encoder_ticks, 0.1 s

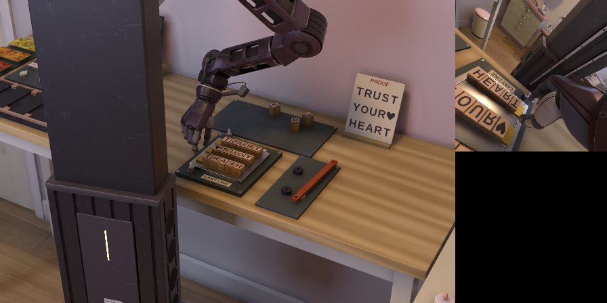R joints 25 46 -90 107 -111 68 76, 136 -130 883, -1 1 -100, -96 28 1, 17, tips 12 18 104, 13 61 105, 6 36 62, -9 34 54, -18 32 49. Torso joints 898. Base. Camera -1359 -616 1858, 81 23 -53, 27 -96 -1
2334,2567,1025,3269,788,2818,2914,17,12,18,104,13,61,105,6,36,62,-9,34,54,-18,32,49,898,0,0,2048

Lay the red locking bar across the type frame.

2336,2572,1026,3285,789,2824,2923,18,13,19,104,13,61,105,6,36,62,-9,34,55,-18,32,49,898,0,0,2048
